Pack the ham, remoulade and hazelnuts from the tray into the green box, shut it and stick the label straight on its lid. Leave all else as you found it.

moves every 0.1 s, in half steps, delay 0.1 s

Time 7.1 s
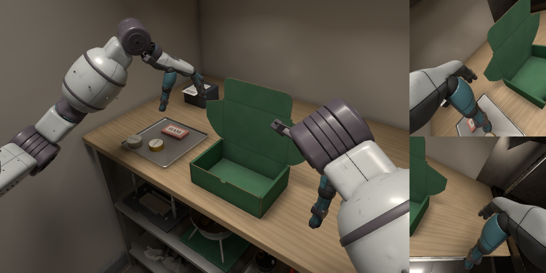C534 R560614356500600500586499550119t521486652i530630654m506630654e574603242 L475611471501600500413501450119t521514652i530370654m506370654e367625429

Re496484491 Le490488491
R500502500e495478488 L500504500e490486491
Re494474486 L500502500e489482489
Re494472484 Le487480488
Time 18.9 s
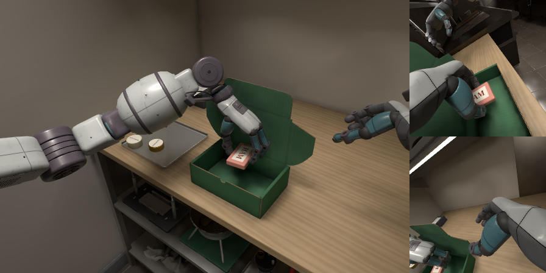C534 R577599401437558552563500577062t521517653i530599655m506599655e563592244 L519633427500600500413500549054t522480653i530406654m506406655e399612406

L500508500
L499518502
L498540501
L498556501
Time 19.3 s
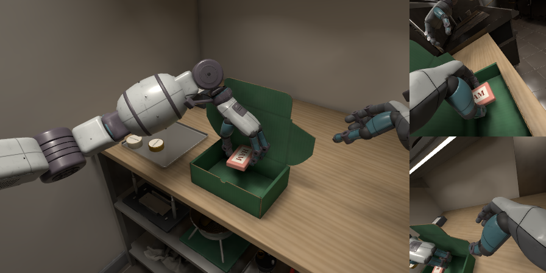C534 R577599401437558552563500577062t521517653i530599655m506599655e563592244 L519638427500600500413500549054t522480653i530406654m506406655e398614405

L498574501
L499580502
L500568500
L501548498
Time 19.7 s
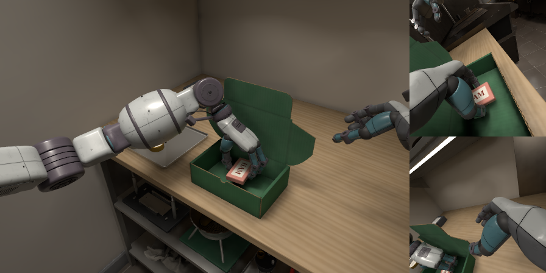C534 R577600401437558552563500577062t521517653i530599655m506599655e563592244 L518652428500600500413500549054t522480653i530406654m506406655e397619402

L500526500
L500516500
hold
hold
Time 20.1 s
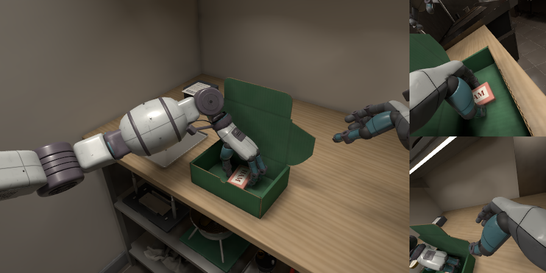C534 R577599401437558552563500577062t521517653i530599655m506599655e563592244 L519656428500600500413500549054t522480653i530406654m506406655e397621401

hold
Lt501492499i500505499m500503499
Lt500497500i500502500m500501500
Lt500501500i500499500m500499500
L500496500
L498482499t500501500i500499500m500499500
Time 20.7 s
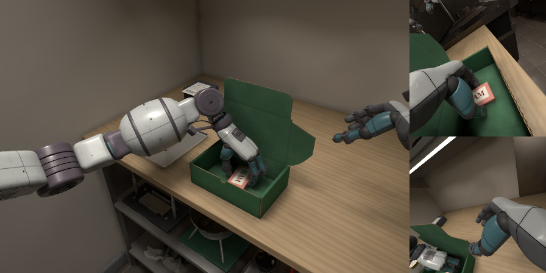C534 R577599401437558552563500577062t521517653i530599655m506599655e563592244 L519656428500600500413500549056t522482653i530405655m506405655e397621401

L499464498i500499500m500499500
L497438497t500503500i500497500m500497500
L497420497t500506500i500493500m500493500
L492406500t500508500i500490500m500490500e499462525
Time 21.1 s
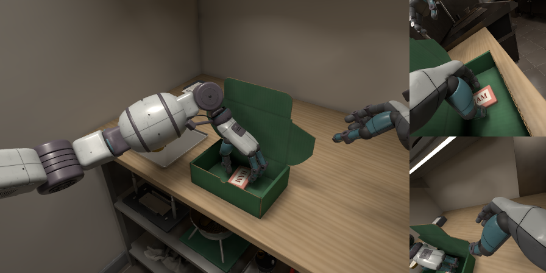C534 R577599401437558552563500577062t521517653i530599655m506599655e563592244 L518647427500600500413500549061t521484653i530403654m506402655e397618403

L482410503499498502500t500510500i500489500m500489500
L457434519499488502500t500509500i500490500m500490500
L431464533498474499500
L412488546498466499500
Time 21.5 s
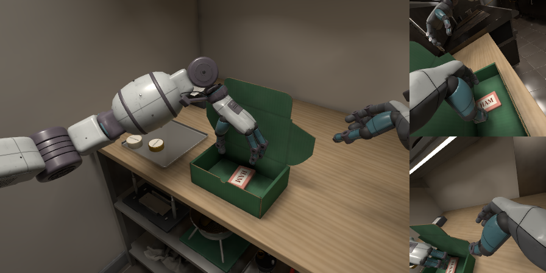C534 R577600401437558552563500577062t521517653i530599655m506599655e563592244 L513632429500600501410499545085t521495653i530389655m506389655e390614408

L407494549500462500500
L409496550500462500500
L412500548500462500500
L412500548498462499500
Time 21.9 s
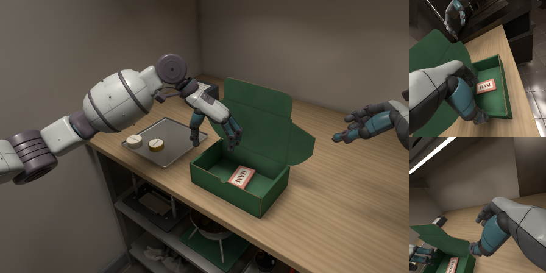C534 R577599401437558552563500577062t521517653i530599655m506599655e563592244 L494630439500600501402500519088t521496653i530388655m506388655e370617409

L412502548499462502500
L411502550499462502500
L413504551500462500500
L413510553500462500500
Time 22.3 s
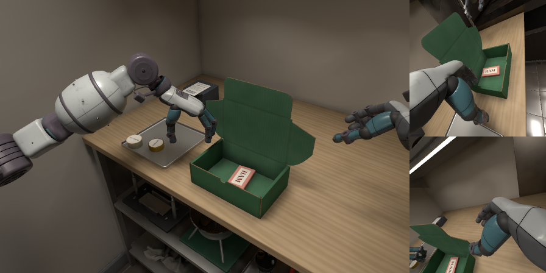C534 R577599401437558552563500577062t521517653i530599655m506599655e563592244 L477630449500600500400500493088t521496653i530388655m506388655e353618407

L415512553500462500500
L418516556500462500500
L422520557500462500500
L419522559499462502500
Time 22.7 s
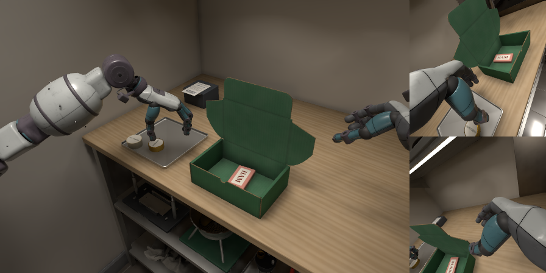C534 R577599401437558552563500577062t521517653i530599655m506599655e563592244 L460633460501600500406501466088t521496653i530388655m506388655e338618404

L420520557501462502500
L420518557501462502500
L420518557502462501500
L418516556500462500500
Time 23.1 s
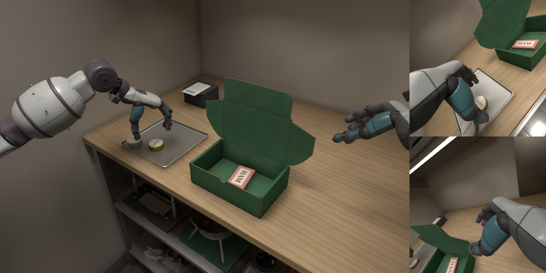C534 R577599401437558552563500577062t521517653i530599655m506599655e563592244 L443637471500600500418500442088t521496653i530388655m506388655e328617401

L420514555500464500500
L436512544501470502500
L454508533501478502500e474490495
L477506516502488501500
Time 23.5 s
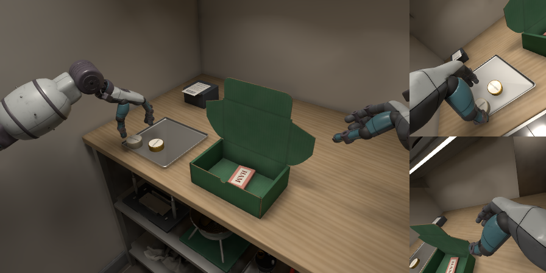C534 R577599401437558552563500577062t521517653i530599655m506599655e563592244 L429639481500600500434500425088t521496653i530388655m506388655e321615399

hold
L500500500
hold
hold
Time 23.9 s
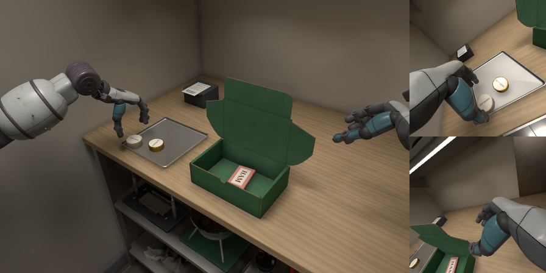C534 R577599401437558552563500577062t521517653i530599655m506599655e563592244 L427640483500600501437501423088t521496653i530388655m506388655e320615399

L500510500t500497500i500504500m500503500
L500520500t500493500i500505500m500505500
L499534498t500496500i500505500m500505500
L499540498t500496500i500505500m500505500
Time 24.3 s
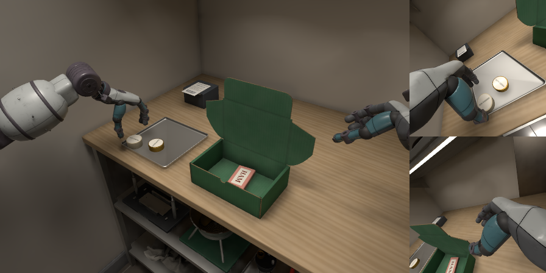C534 R577599401437558552563500577062t521517653i530599655m506599655e563592244 L427642483500600501436501423080t521492653i530392655m506391655e319616398

L499542498t500496500i500505500m500505500
L500538500i500503500
L503532505t500499500m500501500
L506526508t500496500i500504500m500502500
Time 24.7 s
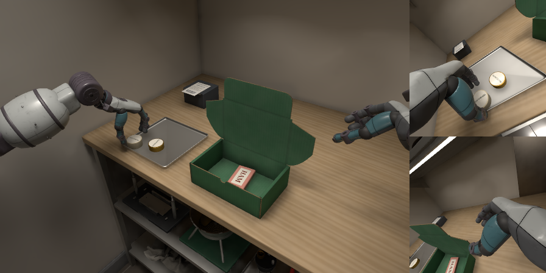C534 R577599401437558552563500577062t521517653i530599655m506599655e563592244 L427650483500600500436500423071t522488653i530397655m506396655e319619396

L513514514t500499500i500501500m500501500
L517506519t500497500i500502500m500502500
L519500522t499500500i500498500m500500499
L517502521t499500500
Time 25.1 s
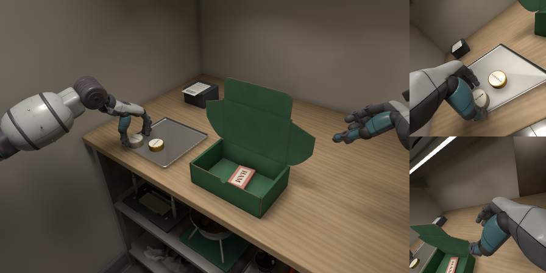C534 R577599401437558552563500577062t521517653i530599655m506599655e563592244 L429653486500600500436500423067t522486653i530399655m506398655e324620397

L511508513t500501500m500499500
L505512505
L500508500
L498504499500500500500
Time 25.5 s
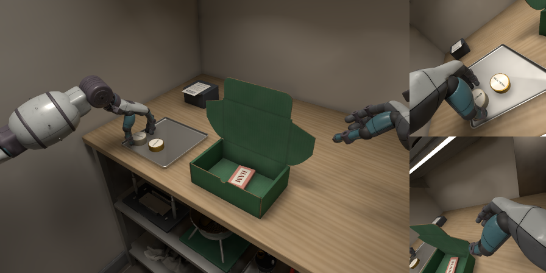C534 R577599401437558552563500577062t521517653i530599655m506599655e563592244 L431654488500600500436500423069t521487653i530397655m506397654e326621398

hold
hold
hold
Lt500497500i500504500m500503500
Lt500495500i500505500m500505500
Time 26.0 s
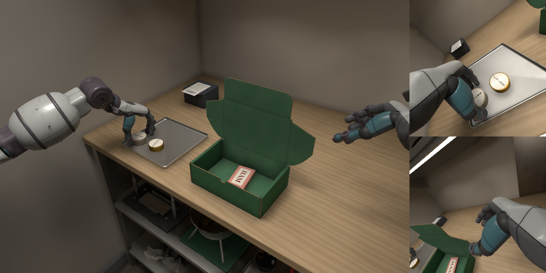C534 R577599401437558552563500577062t521517653i530599655m506599655e563592244 L431655488500600500436500423068t521487653i530398655m506398654e326621398

Li500505500m500505500
Lt500496500i500505500m500505500
Lt500496500i500505500m500505500
Lt500496500i500505500m500505500
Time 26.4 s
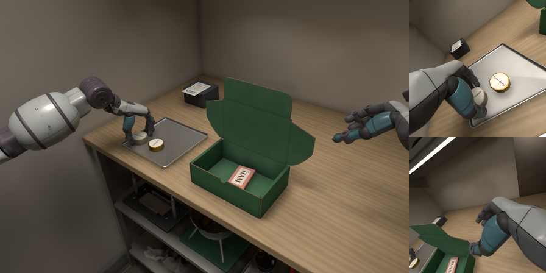C534 R577599401437558552563500577062t521517653i530599655m506599655e563592244 L431655488500600500436500423056t521481653i530405655m506404654e326621398

Lt500496500i500505500m500505500
Lt500501500i500505500m499500500
Lt500499500i500501500m500501500
Lt500494499i500502499
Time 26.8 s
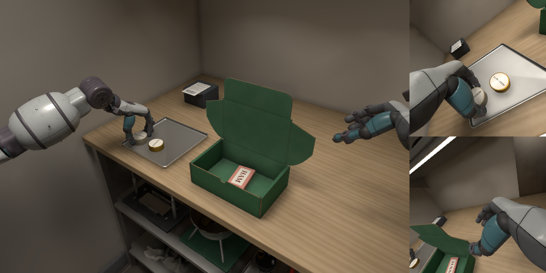C534 R577599401437558552563500577062t521517653i530599655m506599655e563592244 L431655488500600500436500423053t521481654i530409655m506407655e326621398

Lt501490499i500503499m500503499
Lt501489499i500505499
Li500506499m500505499
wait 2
L500490500
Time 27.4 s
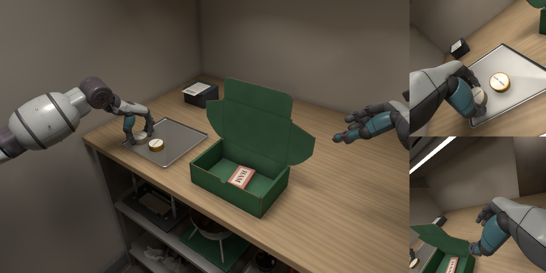C534 R577599401437558552563500577062t521517653i530599655m506599655e563592244 L431655488500600500436500423050t522479653i530409654m505407654e326621398

L500478500
L503454497
L511440491
L531438471
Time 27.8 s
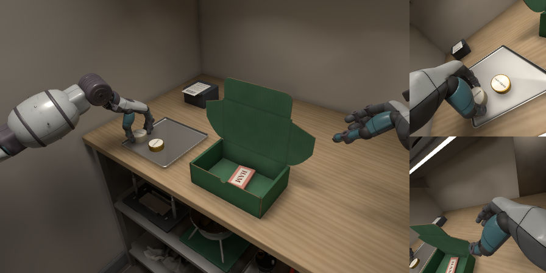C534 R577599401437558552563500577062t521517653i530599655m506599655e563592244 L431649488500600500436500423050t522479653i530409654m505407655e326618399

L551454450
L570466434
L576470430
L579472424
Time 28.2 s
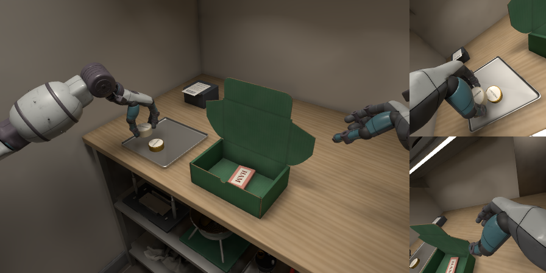C534 R577599401437558552563500577062t521517653i530599655m506599655e563592244 L442640478500600501436501423050t522479653i530409654m505407655e332620401

L580472423
L580474423
L580476423
L580476423
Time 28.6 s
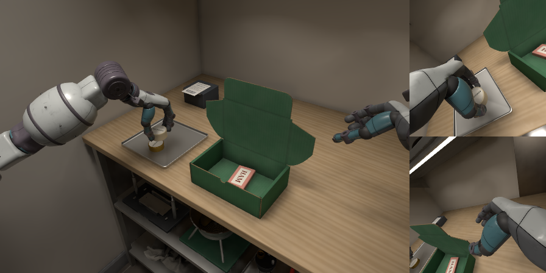C534 R577599401437558552563500577062t521517653i530599655m506599655e563592244 L458635462500600501437501423050t522479653i530409654m505407655e344623402

L580476421t499490498e567508506
L580478421
L582480423
L585486426
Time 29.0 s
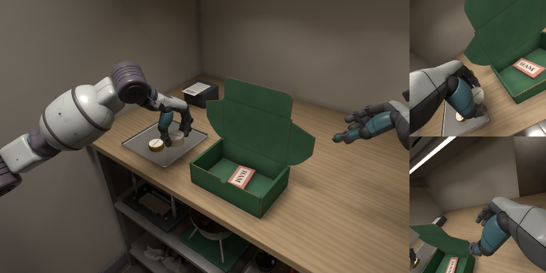C534 R577599401437558552563500577062t521517653i530599655m506599655e563592244 L474630446500600501437501423050t521479653i530409654m505407655e358626402

L590490431
L593496434
L596498437
L599500442e592500490
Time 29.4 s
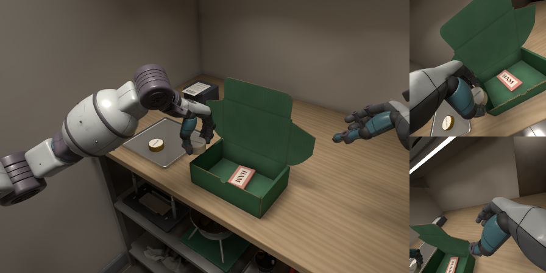C534 R577599401437558552563500577062t521517653i530599655m506599655e563592244 L492629432500600500437500423050t521479653i530409654m505407655e376628400

L600502447e592496488
L599504449e592496482
L600506447e591496478
L599506449
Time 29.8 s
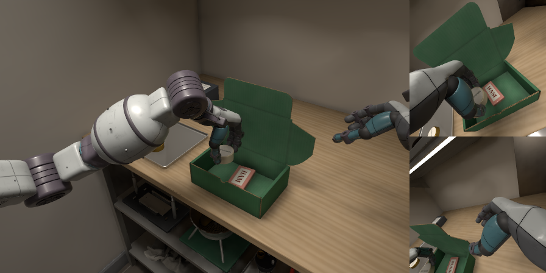C534 R577599401437558552563500577062t521517653i530599655m506599655e563592244 L512629422500600500437500423050t521479653i530409654m505407655e395627397

L594514452
L575538463
L548566476
L520588489
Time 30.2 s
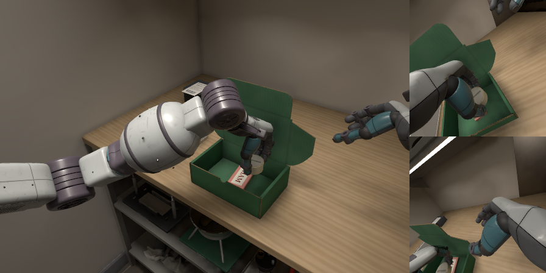C534 R577600401437558552563500577062t521517653i530599655m506599655e563592244 L530637412499600500436500423050t521479653i530409654m505407655e408628391

L505586497t501490499e480530482
L498574499
L498558501
L498540499
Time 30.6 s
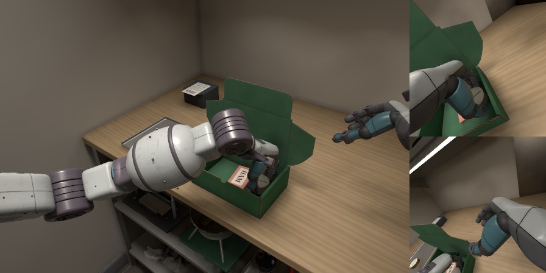C534 R577599402437558552563500577062t521517653i530599655m506599655e563592244 L531650412500600500437500423050t521479653i530409654m505407655e404633387

L498524499
L500508500
hold
hold
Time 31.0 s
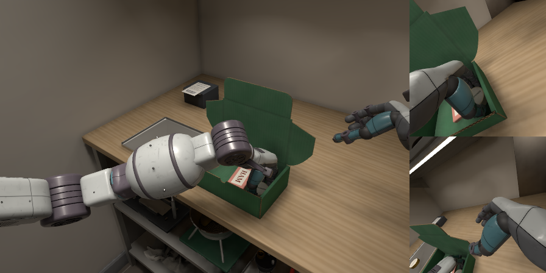C534 R577599401437558552563500577062t521517653i530599655m506599655e563592244 L531655412500600500436500423050t522479653i530409654m505407655e404634387

hold
Lt500495500i500503500m500502500
Lt501500500i500501500m500501500
Lt500501500i500499500m500499500
L500496500
L498482499t499500500i500499500m500499500
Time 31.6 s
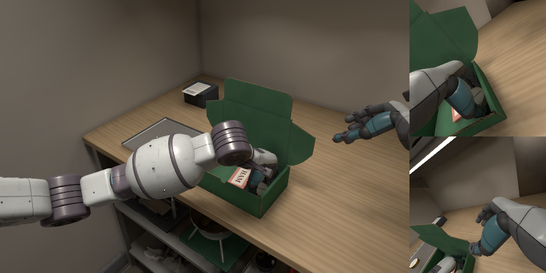C534 R577599401437558552563500577062t521517653i530599655m506599655e563592244 L531655412500600500436500423053t522481653i530408654m505406655e404634387

L498464499t500501500i500498500m500498500
L499438498t500505500i500495500m500494500
L497420497t500508500i500490500m500491500e517470521
L490408499t500510500i500488500m500490499e513464527
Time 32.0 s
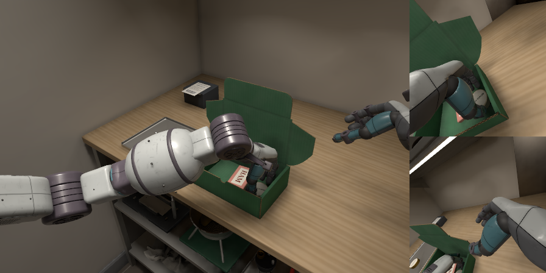C534 R577599401437558552563500577062t521517653i530599655m506599655e563592244 L531646412500600501436501423060t521484653i530404654m505402655e406631389

L478412506t500510500i500488500m500490499
L452438524t500509500i500490500m500491500
L425466539t500505500
L407488551
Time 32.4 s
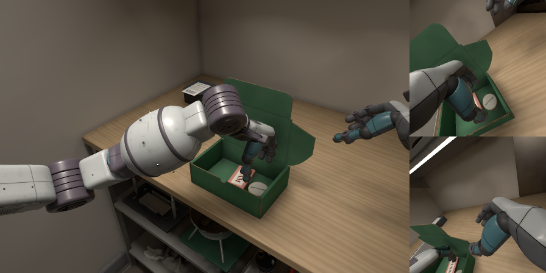C534 R577599401437558552563500577062t521517653i530599655m506599655e563592244 L524631414500600501437501423086t521496653i530389655m505389655e401627394

L404492554
L403496556e410500525
L405496559e408496524
L406500561e409494520
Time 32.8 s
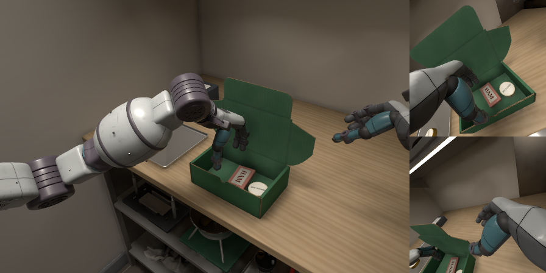C534 R577599401437558552563500577062t521517653i530599655m506599655e563592244 L505629425501600501436501423088t521497653i530388655m505388655e383628399

L410504564e413494515
L412506569
L416510572
L419512575
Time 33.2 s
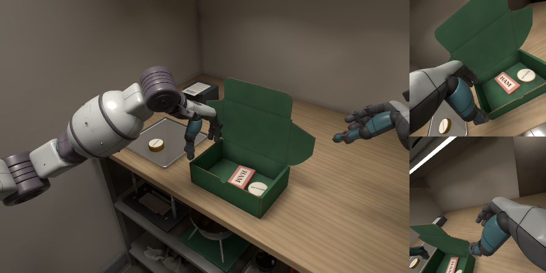C534 R577599401437558552563500577062t521517653i530599655m506599655e563592244 L487630438500600501436501423088t521497653i530388655m505388655e366627402

L420516577
L422518578
L422522578
L422522578
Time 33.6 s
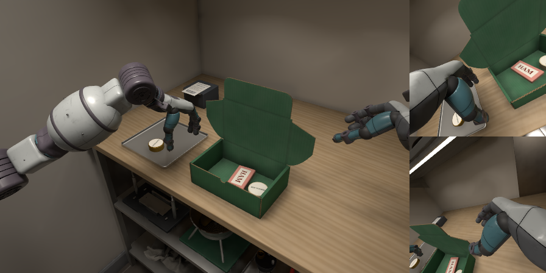C534 R577599401437558552563500577062t521517653i530599655m506599655e563592244 L471633454500600500436500423088t521497653i530388655m505388655e351624402

L422524578
L425524577e439480502
L428524573
L440520560
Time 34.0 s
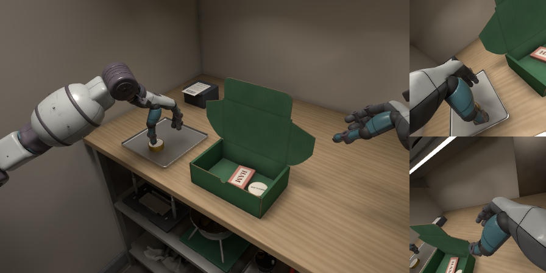C534 R577599401437558552563500577062t521517653i530599655m506599655e563592244 L455638469500600500436500423088t521497653i530388655m505388655e339621402

L455514543
L477506523
L492502508
hold
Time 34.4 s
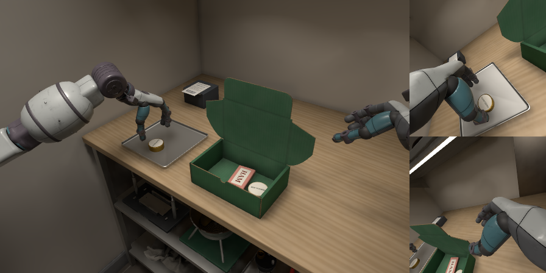C534 R577599401437558552563500577062t521517653i530599655m506599655e563592244 L447640477500600500436500423088t521497653i530388655m505388655e336620402

hold
hold
L500524500t500496500i500504500m500503500
L500546500t500494500i500505500m500505500
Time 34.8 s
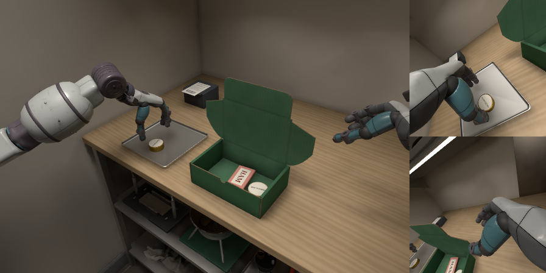C534 R577599401437558552563500577062t521517653i530599655m506599655e563592244 L448640477500600500436500423088t521496653i530388655m505388655e336620402

L501564498t500494500i500505500
L500560500t500495500i500505500m500505500
L500548500t500496500i500505500m500505500
L498534499t500496500i500505500m500505500
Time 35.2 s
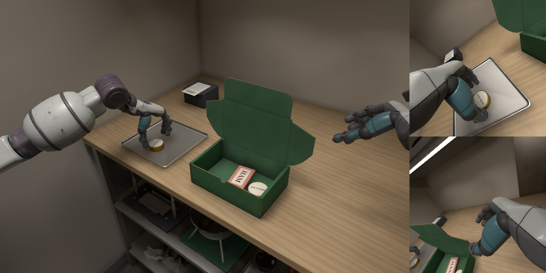C534 R577599401437558552563500577062t521517653i530599655m506599655e563592244 L448652477500600500436500423075t521490653i530395654m505394655e335624399

L500516500t500496500i500505500m500505500
Lt500496500i500505500m500505500
Lt500496500i500505500m500505500
L500500500t500496500i500505500m500506500
